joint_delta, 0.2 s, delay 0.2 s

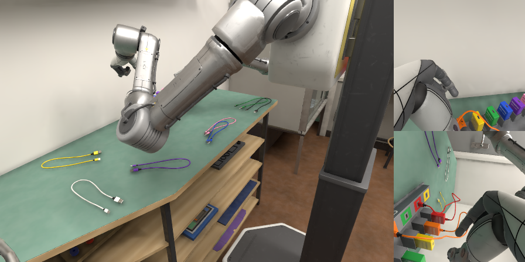R joints 21 35 -35 119 56 -41 -79, 619 -60 1013, 80 33 -51, -33 94 8, 11, tips 15 31 135, 17 70 136, 7 47 80, -11 44 71. L joints 33 33 -27 116 33 -77 73, 673 123 1098, 9 -57 -82, -99 -17 1, 36, tips 14 -15 126, 16 -87 128, 7 -47 81, -11 -43 71. Torso joints 847. Base. Camera -137 770 1373, 54 -69 -48, -80 -60 -4

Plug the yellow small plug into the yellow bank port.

R609417482456414364636499t500499500i500501500m500500500r500500500 L499500500501499501500501t500499500i500500500m500500500r499500500 T501 B500500500
